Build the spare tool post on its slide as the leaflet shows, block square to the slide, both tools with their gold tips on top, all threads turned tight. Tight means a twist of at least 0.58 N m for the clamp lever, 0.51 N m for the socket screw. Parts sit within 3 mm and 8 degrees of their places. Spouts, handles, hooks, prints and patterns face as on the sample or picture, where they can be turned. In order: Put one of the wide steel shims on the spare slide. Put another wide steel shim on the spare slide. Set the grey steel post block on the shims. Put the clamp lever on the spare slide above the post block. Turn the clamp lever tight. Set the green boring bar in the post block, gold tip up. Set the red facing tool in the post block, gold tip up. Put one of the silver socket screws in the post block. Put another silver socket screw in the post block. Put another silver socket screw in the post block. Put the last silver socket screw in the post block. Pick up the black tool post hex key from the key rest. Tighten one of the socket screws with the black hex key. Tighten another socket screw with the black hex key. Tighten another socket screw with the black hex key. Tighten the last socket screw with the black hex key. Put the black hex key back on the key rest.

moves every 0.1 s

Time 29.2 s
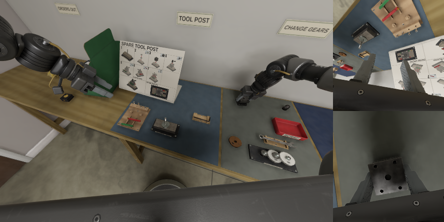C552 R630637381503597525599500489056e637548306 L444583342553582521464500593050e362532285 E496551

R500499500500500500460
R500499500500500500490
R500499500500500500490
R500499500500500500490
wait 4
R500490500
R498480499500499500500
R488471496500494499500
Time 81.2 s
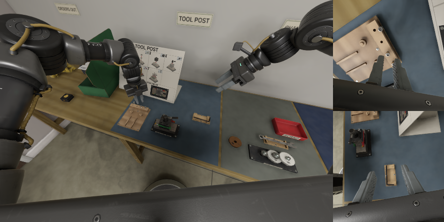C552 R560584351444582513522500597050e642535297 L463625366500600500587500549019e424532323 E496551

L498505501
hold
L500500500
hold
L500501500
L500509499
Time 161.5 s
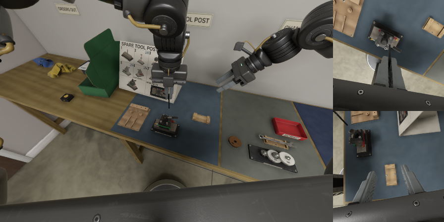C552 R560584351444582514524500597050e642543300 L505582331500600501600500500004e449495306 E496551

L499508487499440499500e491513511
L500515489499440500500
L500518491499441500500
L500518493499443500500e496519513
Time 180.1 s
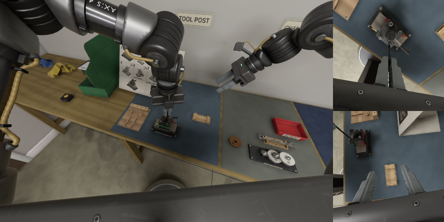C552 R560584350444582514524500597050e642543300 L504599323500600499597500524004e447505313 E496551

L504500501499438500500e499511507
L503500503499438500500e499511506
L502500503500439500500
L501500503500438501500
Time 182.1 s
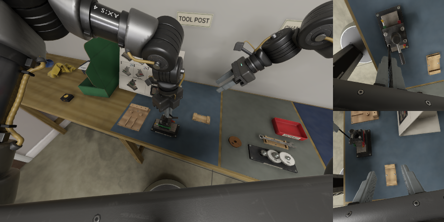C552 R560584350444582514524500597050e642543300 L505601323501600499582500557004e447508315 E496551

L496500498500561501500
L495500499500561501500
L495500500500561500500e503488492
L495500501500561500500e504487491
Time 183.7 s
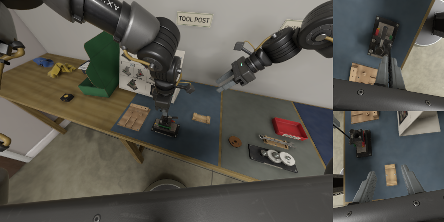C552 R560583350444582514524500597050e642543300 L502601325499600501475500403004e452495306 E496551

L500500502501529500500
L500500502500523500500
L500500500500512500500
hold
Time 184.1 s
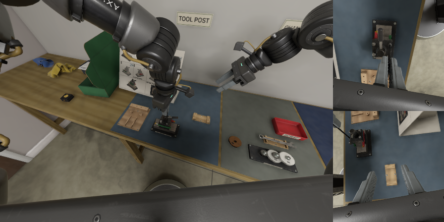C552 R560583351444582514524500597050e642543300 L502601326499600502454502411005e453495305 E496551

hold
L499500500499495500500
L499500499499487500500
L499500499499490500500
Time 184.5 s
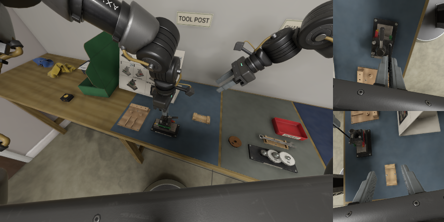C552 R560584350444582514524500597050e642543300 L502601326499600502464501407004e452495305 E496551

L499500500499496500500
L500500500
hold
L500498499
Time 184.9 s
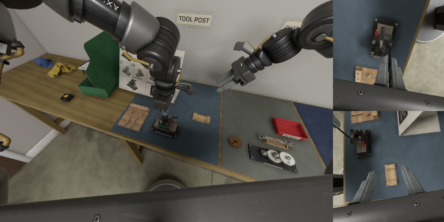C552 R560583350444582514524500597050e642543300 L502601326499600501466501406004e452495306 E496551

L500490499
L500480500500497500500
L499479500500484500500e495488492
L499483499500469500500e494493496
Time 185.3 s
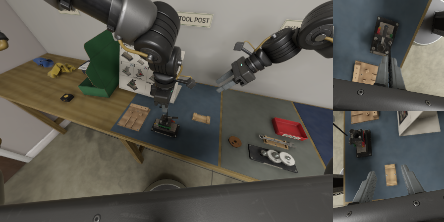C552 R560584351444582514524500597050e642543300 L502594326499600501480501402004e451492303 E496551

L500486500500455499500e492499500
L499487501500446499500e490501502
L498488501500443499500e490502503
L498489500500442499500e491503504
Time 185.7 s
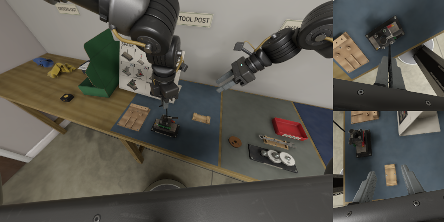C552 R560584350444582514524500597050e642543299 L501589326500600501554501416004e447492303 E496551

L498490500500442500500
L497491502500442500500
L495496503499441499500
L494501503499441499500e490510509
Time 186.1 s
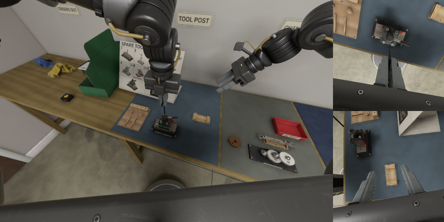C552 R560584350444582514524500597050e642543300 L499586327501600500599499485004e442495306 E496551

L494506502499441500500e493511509
L496508501500442500500e495513510
L498510501500442500500e494516511
L498510501499442500500e495516511
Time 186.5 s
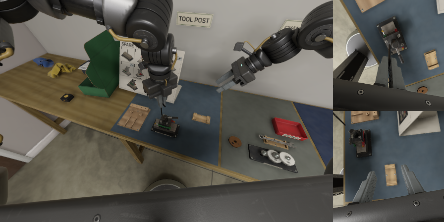C552 R560584350444582514524500597050e642543300 L498589327501600500577499564004e440500311 E496551

L498511501499442500500e496517511
L498511501499444500500e496516510
L499512500499449500500e497515509
L500511499500455500500e498514508
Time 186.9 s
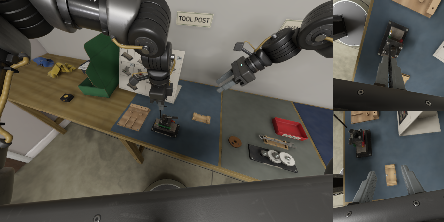C552 R560584350444582514524500597050e642543300 L498594328501600500511500599004e439507315 E496551

L500509499500464500500e498511506
L500507500500472500500e499504502
L499506500499480500500e501497499
L500505500500486500500e501496498
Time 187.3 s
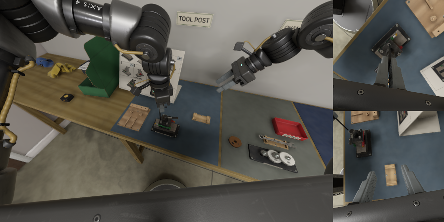C552 R560584350444582514524500597050e642543300 L497597328501600500473500596004e439509316 E496551

L500502500500493500500
hold
hold
hold
L500503500
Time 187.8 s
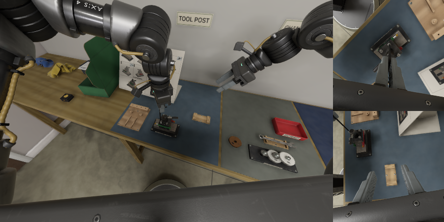C552 R560584350444582514524500597050e642543300 L498598328501600500470500595004e439509316 E496551

L501505500
L502505501
L502503501500503500500
L501502499500521500500
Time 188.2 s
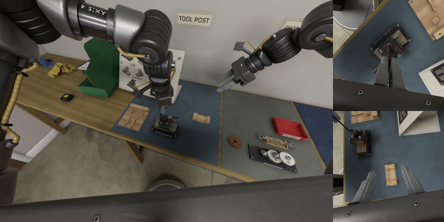C552 R560584350444582514524500597050e642543300 L498599328501600500471501596004e440510316 E496551

L500501497500541499500
L500501496500551499500
L499501496500553500500e503489494
L499500496500553500500e503488493
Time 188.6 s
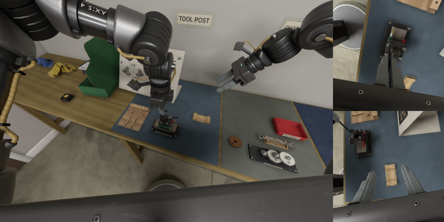C552 R560584350444582514524500597050e642543300 L498600326501600499536501593004e441507315 E496551

L498500496501552500500e502489494
L498501497501546500500e502492495
L498501498500538500500
L498501499499522499500
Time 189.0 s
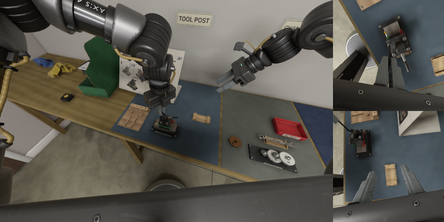C552 R560584350444582514524500597050e642543300 L497600325500600499586501551004e442504313 E496551

hold
L500500500500501500500
hold
L500500500500500500500
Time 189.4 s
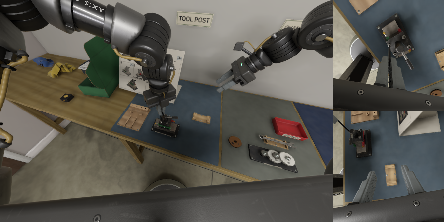C552 R560583350444582514524500597050e642543300 L497600325500600499589501545004e442503313 E496551

L500500500500504500500
L498501500500525500500
L496501500500547499500e502491494
L496501500500558499500
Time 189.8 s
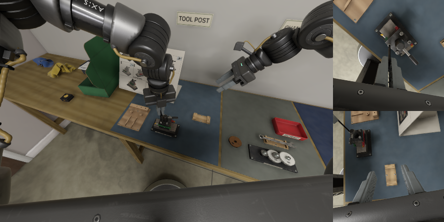C552 R560583350444582514524500597050e642543300 L496600325500600499599500513004e442502312 E496551

L496501501501560500500
L496501502501561500500
L496501503500561500500e505490493
L497501504500561500500e507489492
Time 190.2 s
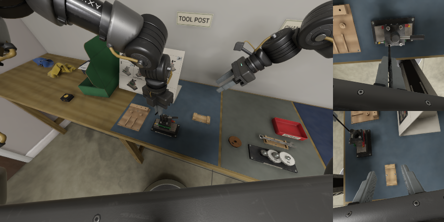C552 R560584350444582514524500597050e642543300 L495600326499600499573500432004e443498309 E496551

L498501504501561500500
L499501504501560500500
L500501505501561500500
L501501505500561500500e509492492
